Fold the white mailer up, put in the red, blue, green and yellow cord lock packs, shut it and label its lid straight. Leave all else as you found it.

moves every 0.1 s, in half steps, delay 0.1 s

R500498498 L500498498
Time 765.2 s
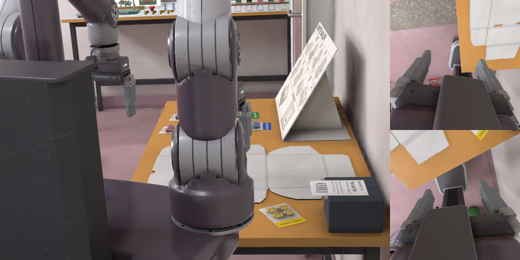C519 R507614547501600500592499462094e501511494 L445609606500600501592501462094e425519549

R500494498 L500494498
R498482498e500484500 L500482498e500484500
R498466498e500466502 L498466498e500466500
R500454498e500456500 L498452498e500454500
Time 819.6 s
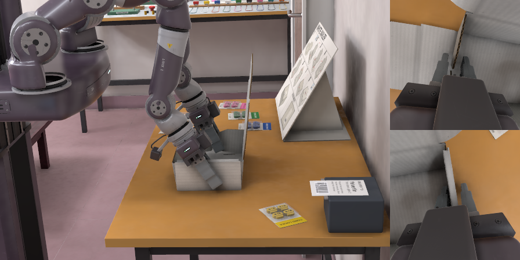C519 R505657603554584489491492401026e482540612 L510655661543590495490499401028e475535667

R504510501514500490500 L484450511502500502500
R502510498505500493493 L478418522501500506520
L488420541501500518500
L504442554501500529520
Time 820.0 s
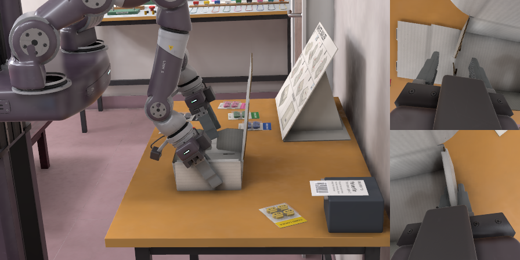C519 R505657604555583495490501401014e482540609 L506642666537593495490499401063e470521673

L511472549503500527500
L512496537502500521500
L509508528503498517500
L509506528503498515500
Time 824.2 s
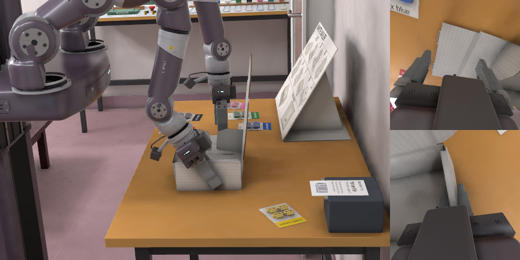C519 R505658604554584495490500401014e482540609 L511651690501600492504492400094e489529693

R504512499 L496466489502524498500
R504510499 L492436478504552499500
L487438471504570499500
L483456468504580499500
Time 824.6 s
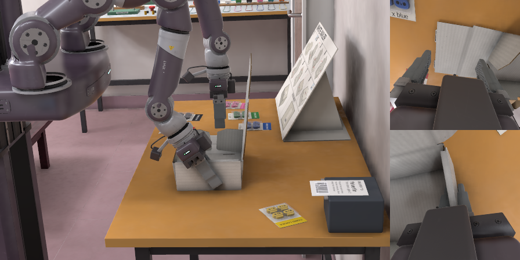C519 R505658604554584495490500401014e482540609 L511644688500600494486494401094e486523691

L482468466506584499500
L482474466509584498500
L485482461507584497500
L491488451502584498500
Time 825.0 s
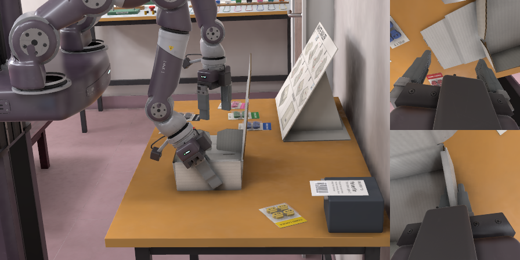C519 R505658604554584495490500401014e482540609 L507636680500600500427500432094e480515682

L494496444500582500500
L497502440500580502500
L498508443500570502500
R504510499499500492510 L499514453498556500500
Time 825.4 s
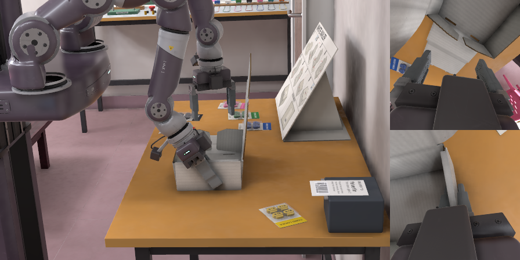C519 R505658604554584495490500401014e482540609 L506636670500600501402501480094e479515675

R504506499 L498516469498536500500
R502504498 L497516485498516500500
R502502498 L499514496
R502500498 L500514500500502500497
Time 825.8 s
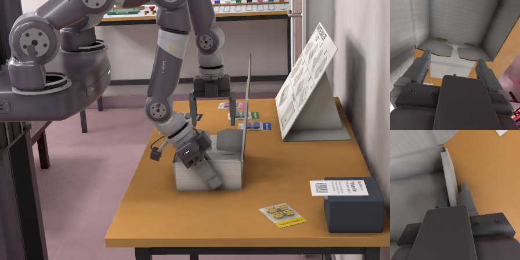C519 R505657604556583495490501401024e482540609 L505639662500600500400500509094e480519670

R502500498499500496492 L500512500500500500500
L498510500500500500492
L498508500
L498508500500500500493
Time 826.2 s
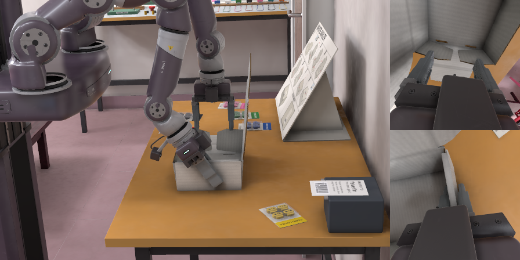C519 R505657604556582495490500401016e482540609 L506642662500600500400500510083e481521670

L498510500
L498512500500500500492
hold
L498512502
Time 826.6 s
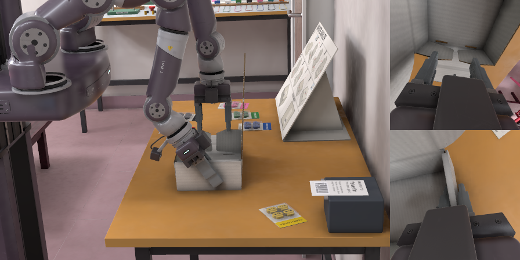C519 R505657604557582495490500401016e482540609 L506642662501600500400500510067e481521670

L498512502500500502497
hold
L498512500
hold
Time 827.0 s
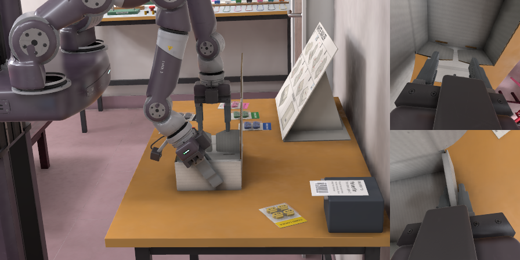C519 R505657604557582495490501401016e482540609 L506643662500600500400500510063e482521670

hold
R498508500500500500496 L500512500500500500496
R500512500
R500514500 L502510500
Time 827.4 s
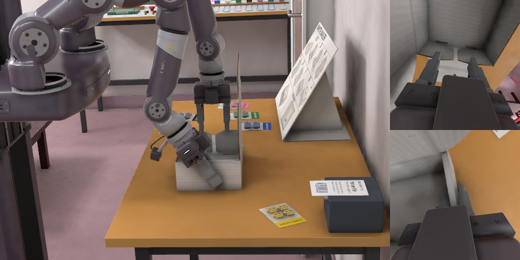C519 R505657604556582495490501401014e482540609 L506643662501600501400501510058e482522670

R500516498498500498500
R500518498
R500518498500500498514
R500518498
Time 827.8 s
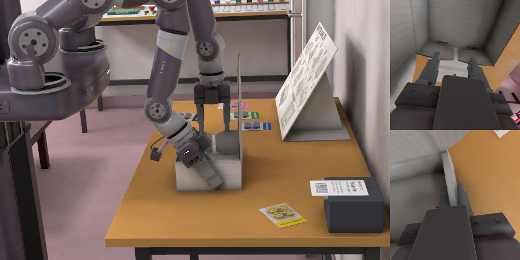C519 R505657604556582495490500400014e482541609 L506643662501600500400501510058e482522670

R500518498
hold
R502516498497500495500
R501516494489500494500
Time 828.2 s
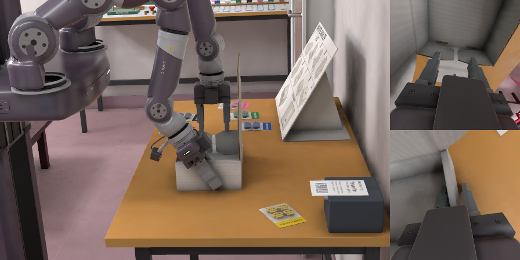C519 R505658604555584495490501400028e482541609 L506643662501600500401501510058e482522670

R501516492481500494503
R501516492478500496500
R501518494483500495500
R501520496489502494500
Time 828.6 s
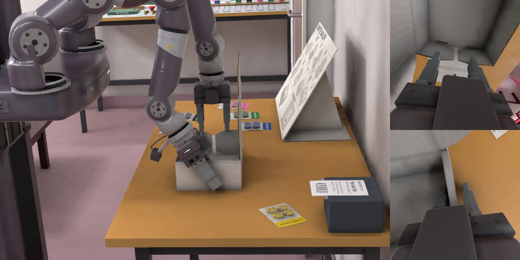C519 R505658603554583488491491401031e482541612 L506643662501600500401501510058e482522670

R502520498495502493500
R502516502501502492500
R503514505508502491492
R503512507514502490500
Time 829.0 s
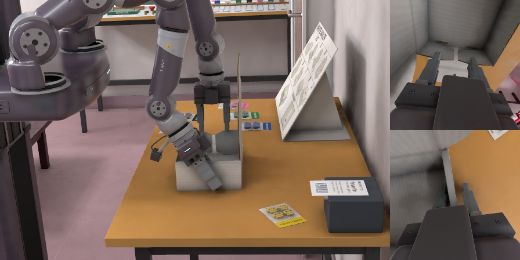C519 R505658602553583486491489401031e481541613 L506643662501600501400501510058e482522670

R503508507516502489482
R504508503512502490500
R502508500
R502508498499500494500
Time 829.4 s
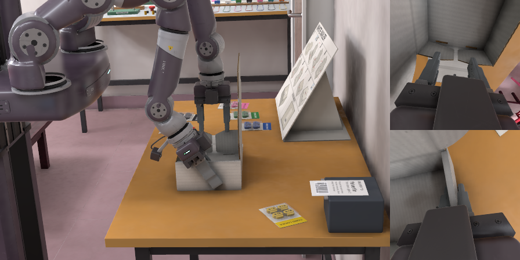C519 R505658604555583495490500400014e482540609 L506643662501600501400501510058e482522670

hold
hold
R502510500
R502510500499500494493 L500510498
R502512498499500494493 L501508496
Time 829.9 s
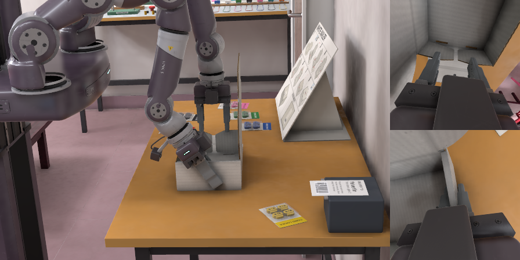C519 R505658604555583494490500401014e482541609 L506643662501600501400501510058e482522670

R502512498499500494493 L499508494
L499504492
L501496492500496502511
L502478509500480502500
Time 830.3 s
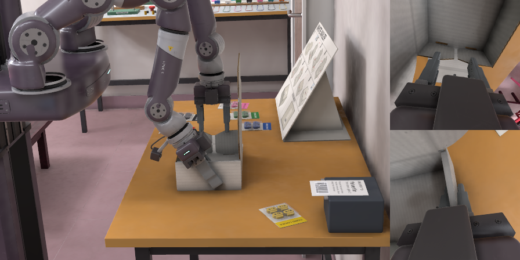C519 R505658604555583495490500401013e482540609 L506642661501600501400500509068e481521669

L503462529500462500509
L501468551500442500500
L499484563500428500506
L498498565500420502500
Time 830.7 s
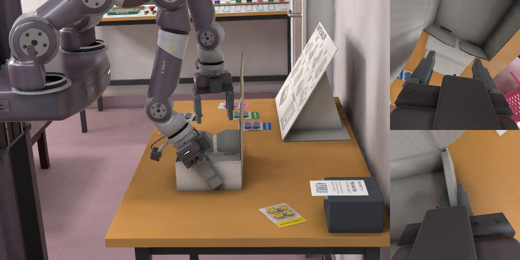C519 R505658604555583495490500401013e482540609 L506637669501600500403501477084e480517674

L501504563500416502505
L506512556500414502500
L513520549498414502504
L517526540495416503500
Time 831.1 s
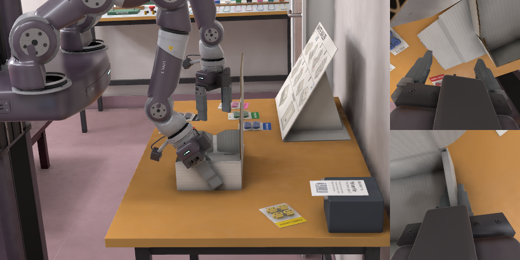C519 R505658604555583494490500401013e482540609 L507639682499600499435499424092e481517683

L516532534493418503500
L513538529496426501500
L508540522498438502500
L504534513498458500500
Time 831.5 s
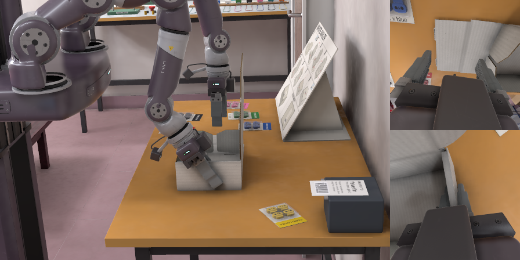C519 R505658604555583494490500401013e482540609 L511646689499600494488494401092e486524691

L499526506500474500500
L497514504
L500504500500498498500
hold
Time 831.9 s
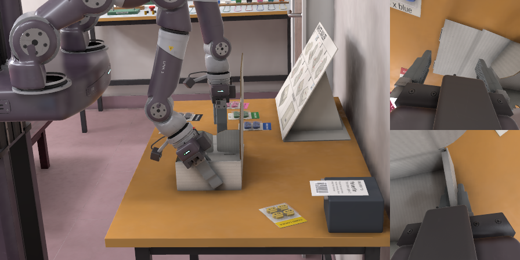C519 R505658604555583495490500401013e482540609 L511651690500600493505493400092e488529693

hold
L502518498
L505538497
L503540496500502500500
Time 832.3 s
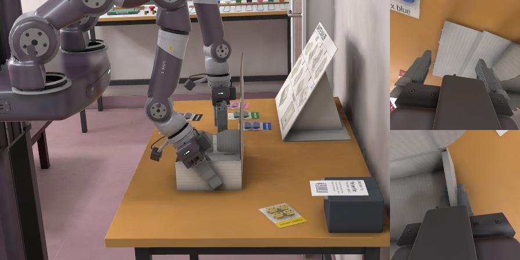C519 R505658604555583495490500401013e482540609 L511654690500600493504493400092e489530693

L500528498
L498518498
L498510498
L499504494
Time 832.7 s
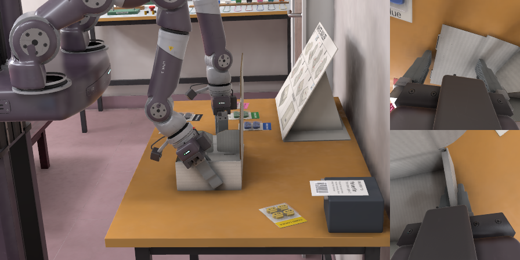C519 R505658604555583495490500400013e482541609 L512659690501600494504493400092e491536693

L498504487
L497504483
L499502484498500502500
L501498486496500509500
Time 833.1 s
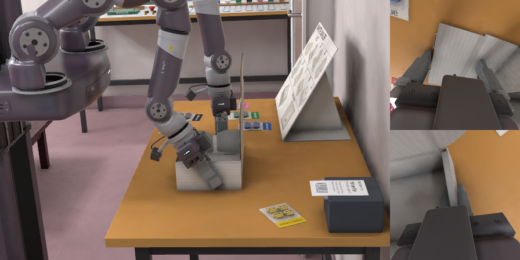C519 R505658604555583495490500400013e482541609 L511659688501600495503495400094e491536691

L500494488495502515500
L496492487494508519500
L490488486496514520500
L488486488497520516500
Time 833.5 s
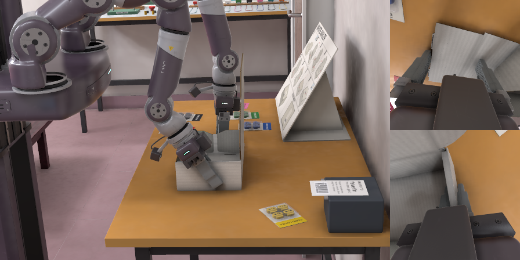C519 R505658603555583494490500401013e482541609 L511658688488599495498494400094e492537690

L486488487498524512500
L488488486497520508500
L491488484497512504500
L493488484496506501500
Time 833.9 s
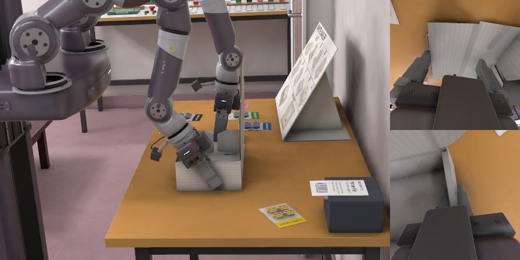C519 R505658603555583494489500401013e482541609 L510656687482598497485495401094e492537689

L493488484
L493490482
L493490482
L493492482
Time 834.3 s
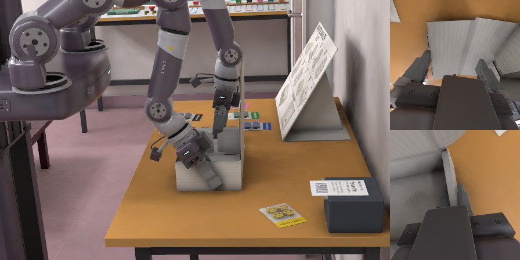C519 R505658603555583494489500401013e482541608 L509653686483599498484495401094e491533688

L493492482
hold
hold
L494504487
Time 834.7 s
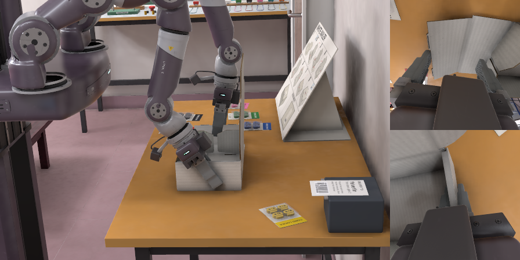C519 R505658603555583494489500401013e482541609 L509651686483599498484495401094e491532687

hold
L495502485
L500492480494494501500
L503484474494488499486
L503482474495492495500
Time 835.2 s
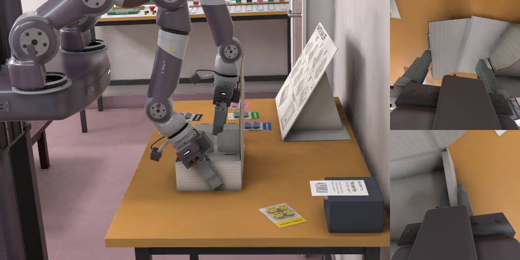C519 R505658603555583494489500401013e482541608 L510650685484599498487496401094e490531687

L498486475493498493467
L499490486496500489500
L497498493498500487472
L498504498502500488500
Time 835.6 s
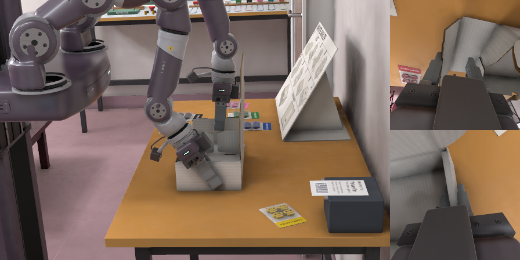C519 R505657603555583494490500401013e482541609 L510647681492600496489495401023e488527685

L499508496506500489487
L499508494512500490500
L497506495514500490500
L497504495513500494500
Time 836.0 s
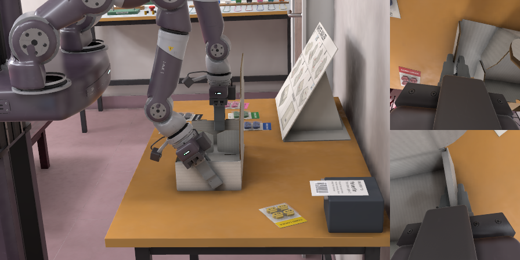C519 R505657603555583494490500401013e482541609 L510648680500600504489504401010e487526681

L496502499513500498490
L498502502510500500500
L496500499
L496496497506500499500
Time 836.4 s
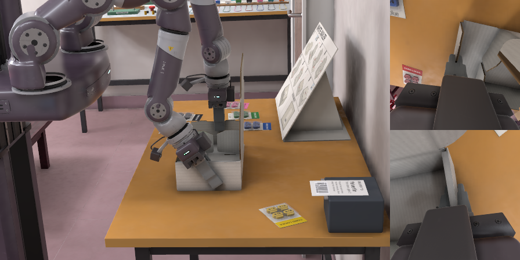C519 R505658603555583494490500401013e482541609 L510648680501599511490511401002e486527678

L497490493510500500500
L498478489513500498500
L498468487513502498500
L495460481512502500500
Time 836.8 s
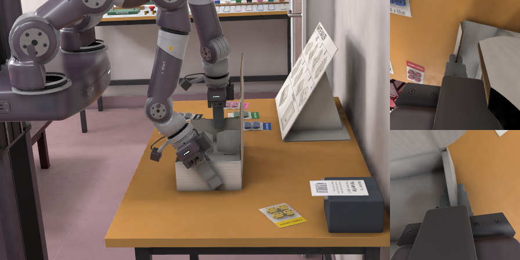C519 R505657604555583495490500400013e482541609 L510644679503598521490521403002e483525673

L497454473512502500500
L495452462514502499500
L495456452514502499500
R502512500e504522503 L494462444516502499500e484484444
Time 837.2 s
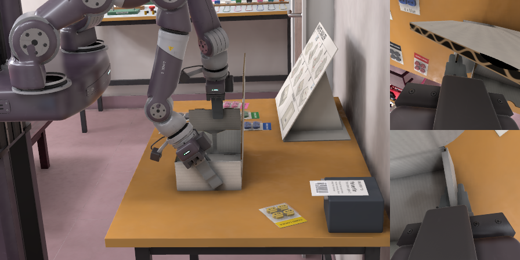C519 R505657604555583495490500400013e482541609 L509634672503595533491533406002e477520665

L493472438519502497500
L493484440521502498500
L494492446519502497540
L496498465511502498500
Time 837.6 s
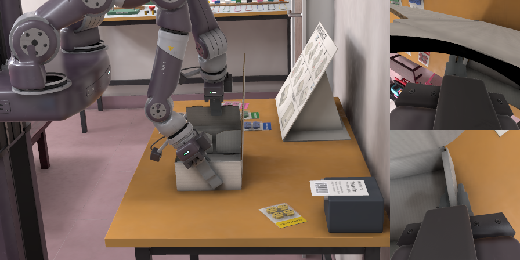C519 R505657604555583495490500400013e482541609 L507630660504588548491548413022e475522652

hold
L498498500498502500500
L501496508494502501510
L506480536469500502500
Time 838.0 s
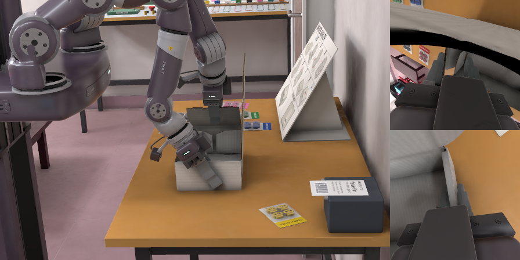C519 R505657604555583495490500400013e482541609 L507630658505587548491549413052e474522651

L510464567444500506506
L511466581436500506500
L514478580438498505500
L516486578442498506500
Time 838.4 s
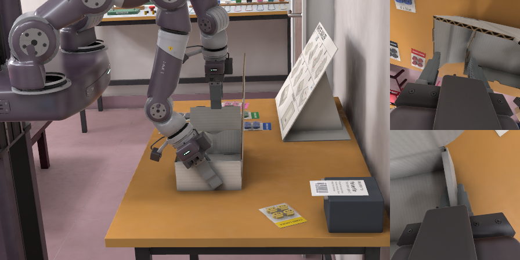C519 R505657604555583495490500400013e482541609 L509624674500600507490507401058e475508677

L516508578440500507500
L514532576436500506500
L515546572434500504500
L509562549432500504500
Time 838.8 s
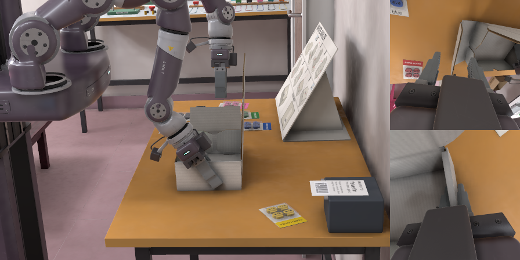C519 R505658604555583495490500400013e482541609 L512628688495594467491467406058e479513697

L503572517436500502500
L496566469451500501500
L489550427469500502500
L486528402486500501500
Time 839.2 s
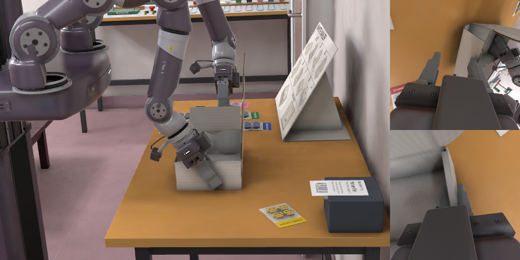C519 R505658604555583495491500400013e482541609 L513642689493573432492432427058e487537717

L486510398
L485494404
L487482416
L488478431
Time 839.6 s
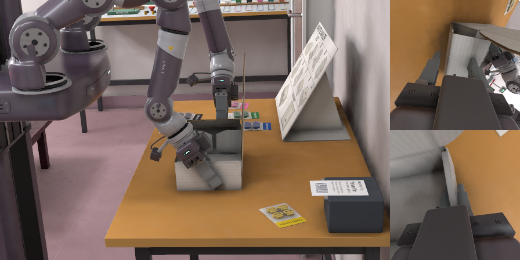C519 R505658604555583495490500400013e482541609 L511643669493571429493429430058e490539707

L490480443
L494486456504502501500
L494492466510500500497
L496502477527500499500
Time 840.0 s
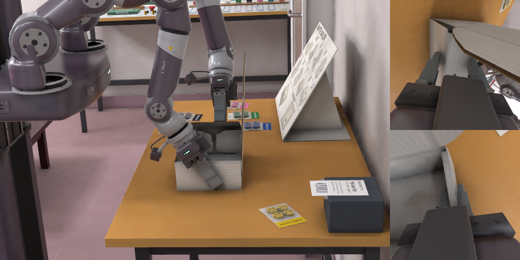C519 R505658604555583495490500400013e482541609 L510639658493573432493432427055e489533696

L496512487545502496496
L495522493562504497500
L495526495569504499495
L496524497565502498500
